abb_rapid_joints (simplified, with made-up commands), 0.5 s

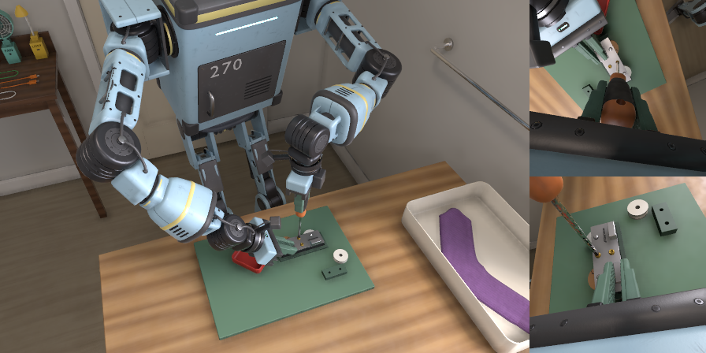R joints 97 33 -129 86 2 16 -112, 489 -89 46, 15 75 -65, 98 -20 0, 10. L joints 92 2 -82 77 -105 94 -70, 470 -48 184, -1 1 -100, -59 81 1, 32. Torso joints 481. Base. Camera 993 -450 942, -61 35 -72, 51 86 -1
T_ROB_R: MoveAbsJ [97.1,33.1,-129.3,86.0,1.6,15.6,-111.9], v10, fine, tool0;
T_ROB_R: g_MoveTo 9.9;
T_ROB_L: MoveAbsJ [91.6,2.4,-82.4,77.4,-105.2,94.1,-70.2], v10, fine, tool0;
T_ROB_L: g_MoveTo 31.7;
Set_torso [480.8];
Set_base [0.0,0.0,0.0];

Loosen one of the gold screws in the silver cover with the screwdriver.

T_ROB_R: MoveAbsJ [97.3,33.1,-129.4,86.1,1.6,15.5,-111.8], v10, fine, tool0;
T_ROB_R: g_MoveTo 0.1;
T_ROB_L: MoveAbsJ [87.8,2.1,-77.3,77.9,-110.0,97.9,-2.6], v50, fine, tool0;
T_ROB_L: g_MoveTo 0.2;
Set_base [-0.1,0.3,0.0];
